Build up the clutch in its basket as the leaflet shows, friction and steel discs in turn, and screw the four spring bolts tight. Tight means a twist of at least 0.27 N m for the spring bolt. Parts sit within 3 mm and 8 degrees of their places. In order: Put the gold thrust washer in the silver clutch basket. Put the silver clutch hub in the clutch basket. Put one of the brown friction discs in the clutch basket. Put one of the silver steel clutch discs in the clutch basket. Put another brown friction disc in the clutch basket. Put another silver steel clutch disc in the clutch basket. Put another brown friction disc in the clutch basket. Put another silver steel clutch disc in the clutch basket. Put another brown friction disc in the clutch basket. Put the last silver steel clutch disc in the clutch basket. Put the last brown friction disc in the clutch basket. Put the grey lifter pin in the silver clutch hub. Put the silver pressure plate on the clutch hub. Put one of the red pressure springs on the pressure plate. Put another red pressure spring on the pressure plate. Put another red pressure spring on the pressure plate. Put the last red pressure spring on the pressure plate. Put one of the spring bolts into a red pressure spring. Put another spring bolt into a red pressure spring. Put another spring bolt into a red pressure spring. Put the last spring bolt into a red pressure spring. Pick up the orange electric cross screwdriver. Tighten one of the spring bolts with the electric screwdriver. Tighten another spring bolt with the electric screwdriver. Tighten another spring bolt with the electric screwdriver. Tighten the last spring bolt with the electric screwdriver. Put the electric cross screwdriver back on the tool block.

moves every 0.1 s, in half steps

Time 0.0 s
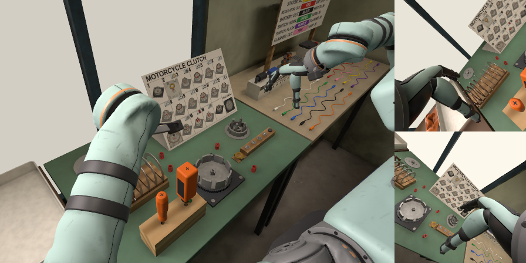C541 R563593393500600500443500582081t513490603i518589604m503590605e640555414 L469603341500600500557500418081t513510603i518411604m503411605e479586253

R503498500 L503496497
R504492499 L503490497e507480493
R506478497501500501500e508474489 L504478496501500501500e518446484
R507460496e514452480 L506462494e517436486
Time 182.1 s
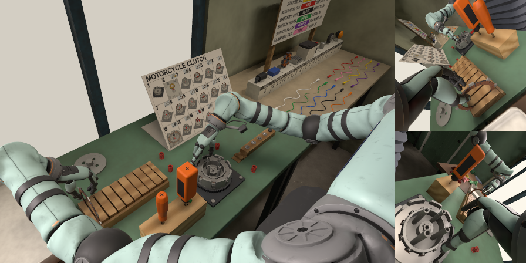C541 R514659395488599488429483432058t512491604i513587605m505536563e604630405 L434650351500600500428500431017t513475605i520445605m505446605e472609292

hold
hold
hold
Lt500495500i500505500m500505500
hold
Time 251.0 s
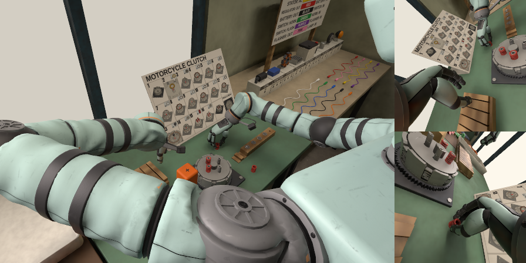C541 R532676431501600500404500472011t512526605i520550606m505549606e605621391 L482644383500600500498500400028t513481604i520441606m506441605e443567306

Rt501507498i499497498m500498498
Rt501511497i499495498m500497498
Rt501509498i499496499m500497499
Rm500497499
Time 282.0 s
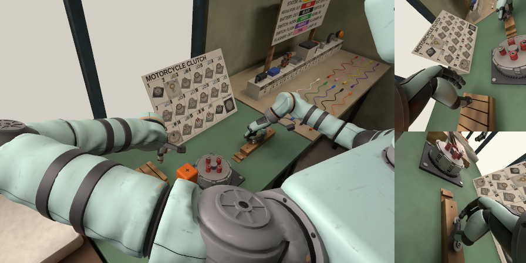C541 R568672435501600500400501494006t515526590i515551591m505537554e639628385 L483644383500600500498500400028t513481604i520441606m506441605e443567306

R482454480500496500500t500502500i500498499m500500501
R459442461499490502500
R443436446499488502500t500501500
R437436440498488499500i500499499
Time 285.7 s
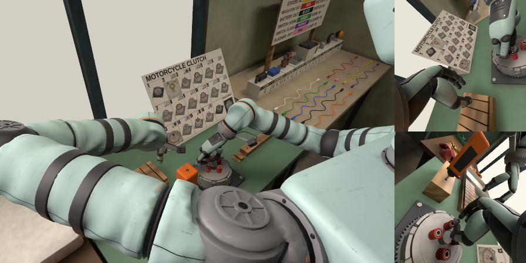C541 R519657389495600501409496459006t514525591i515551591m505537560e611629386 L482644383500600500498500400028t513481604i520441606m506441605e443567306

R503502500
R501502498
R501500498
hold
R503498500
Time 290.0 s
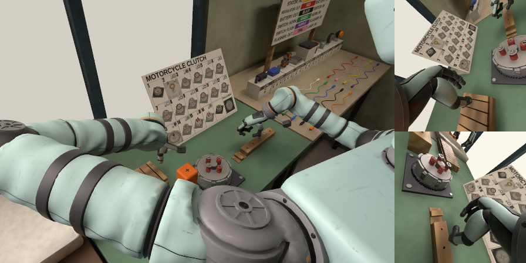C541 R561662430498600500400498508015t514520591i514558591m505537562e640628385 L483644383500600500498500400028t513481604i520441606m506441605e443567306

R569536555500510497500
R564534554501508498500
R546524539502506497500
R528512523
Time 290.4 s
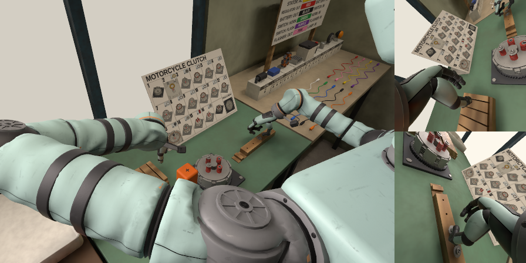C541 R573669440500600500401500513015t514520591i514558591m505537562e644627384 L483644383500600500498500400028t513481604i520441606m506441605e443567306

R513504509501502498500
R506500502
hold
R501498498
hold
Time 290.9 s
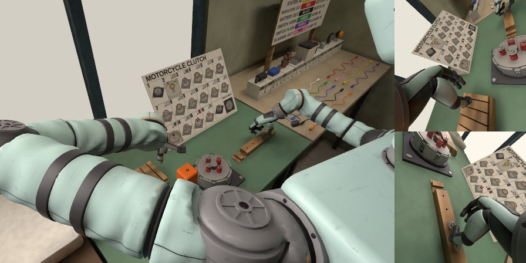C541 R575670441500600500401500514015t514520591i514558591m505537562e644626384 L483644383500600500498500400028t513481604i520441606m506441605e443567306

hold
hold
R502500501
R502504504
R502508501
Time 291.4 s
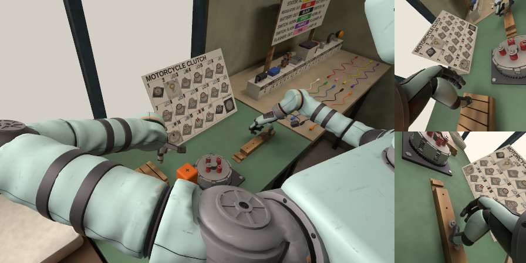C541 R575671442500600500401500514015t514520591i514558591m505537562e644626385 L483644383500600500498500400028t513481604i520441606m506441605e443567306

R501510498
R501514498
R501518498
R500516497
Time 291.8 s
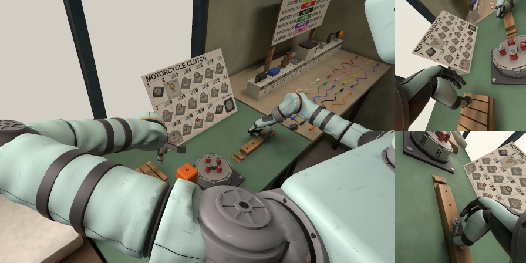C541 R575675442500600500401500514015t514520591i514558591m505537562e643627384 L483644383500600500498500400028t513481604i520441606m506441605e443567306

R500510497
hold
hold
Rt500503500i500498501
Rt500505500i500496501
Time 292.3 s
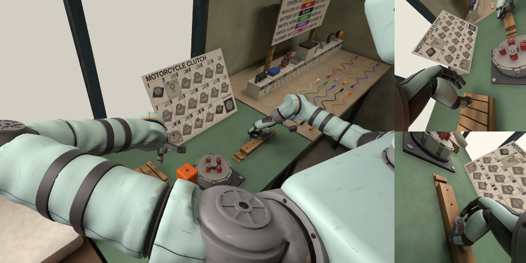C541 R575676442500600500401500514014t514521591i514558591m505537562e642628384 L483644383500600500498500400028t513481604i520441606m506441605e443567306

hold
Ri500495500
Rt500499499i500499499
Rt500502498i500498498m500500498
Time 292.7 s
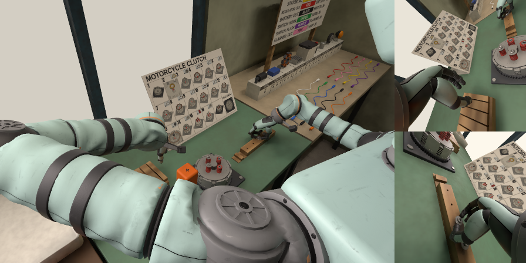C541 R575676442500600500401500514009t514524591i515554591m505537562e642628384 L483644383500600500498500400028t513481604i520441606m506441605e443567306

Rt501504498i501496498m500500497
hold
Rt501505499i501495499m500500497
Rt500505498m500500497
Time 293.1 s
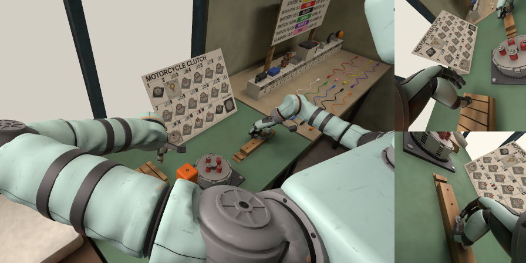C541 R575676442500600500401500514008t515525590i515553590m506537559e642628384 L483644383500600500498500400028t513481604i520441606m506441605e443567306

Rt500506498
Ri500495499m500500497
hold
Rm500500498
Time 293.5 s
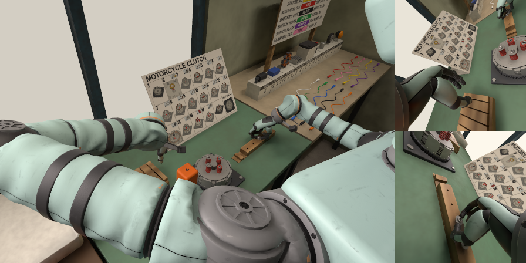C541 R575676442500600500401500514007t514525590i515552591m506537556e642628384 L483644383500600500498500400028t513481604i520441606m506441605e443567306

R501498498i501495498m500500498
R502494497
R502486497t501505498i501496498m500501498
R501476496t501502499i500498499
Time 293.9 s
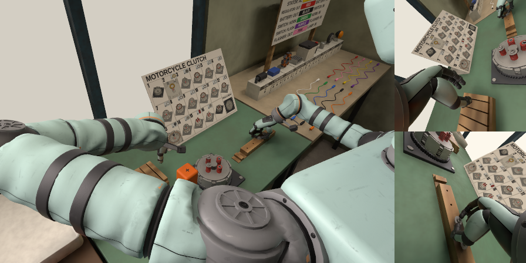C541 R575675442500600500401500514005t514526590i515552591m506537554e643628384 L482644383500600500498500400028t513481604i520441606m506441605e443567306

R491468489500496500500t501502500i500498499m500501500
R478464476500492500500m500500501
R454464454499484502500i500497499
R433466436499478502500t500503499
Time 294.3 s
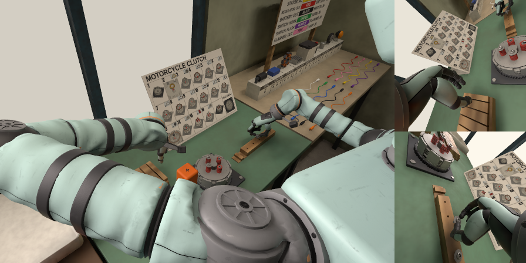C541 R570668436500600500400500508006t515526590i515551591m506538554e643626385 L483644383500600500498500400028t513481604i520441606m506441605e443567306

R424468428498474499500m500500501
R424468425497472500500
R424468428497472500500
R424468428497474500500
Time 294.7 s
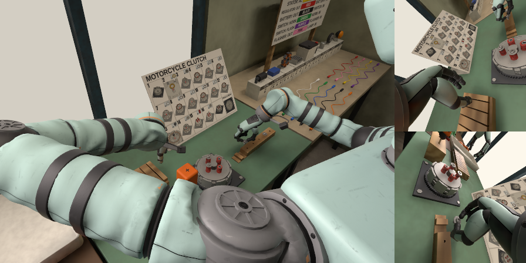C541 R553662420501600499401501487006t515526590i515551591m506538555e636626388 L482644383500600500498500400028t513481604i520441606m506441605e443567306

R424468425497474500500t500502499
R424468425499474502500i500498499m500499501
R424468428499474502500m500499502
R431472432497474500500t500501500e431494507
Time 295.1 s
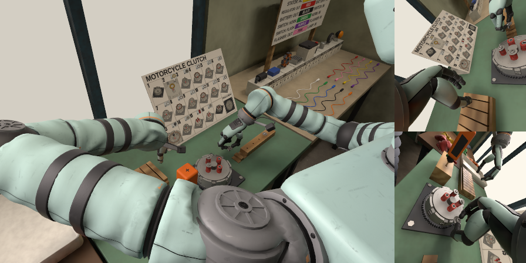C541 R535655404501600499405500468005t515526590i515551591m506537555e624625391 L482644383500600500498500400028t513481604i520441606m506441605e443567306

R454492454497482500500i500498500m500500502
R479512478
R494512491i500499500
R502506497502500501500m500500501
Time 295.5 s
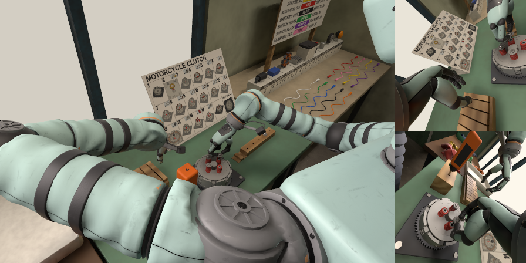C541 R528656397501600497408500460006t515526591i515551592m506537557e617625390 L482644383500600500498500400028t513481604i520441606m506441605e443567306

Rt500501500m500500502
hold
Rm500500502
hold
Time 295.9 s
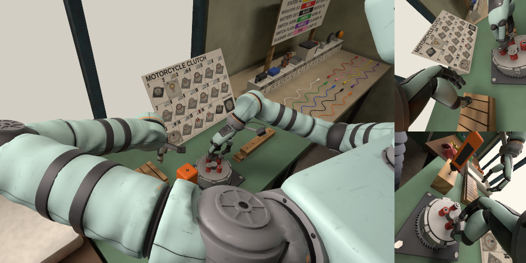C541 R529657397501600498408500460006t515526591i515551592m506537559e617626390 L482644383500600500498500400028t513481604i520441606m506441605e443567306

Ri500500499m500500502
R503498500t500500499
hold
hold
